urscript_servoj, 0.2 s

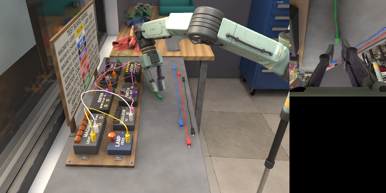R joints -15 118 115 85 60 103 3, 690 -111 48, -27 48 -84, -88 -48 1, 18. Torso joints 606. Base. Camera 697 854 594, 5 -85 -52, -100 -4 -2
servoj([-0.2541, 2.0518, 2.0112, 1.4828, 1.0414, 1.8039, 0.0505])
rq_move(217)
set_torso([0.606])
set_base([0.000, 0.000, 0.0000])

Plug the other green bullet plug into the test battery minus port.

servoj([-0.2513, 2.0336, 2.0214, 1.4883, 1.0545, 1.7869, 0.0420])
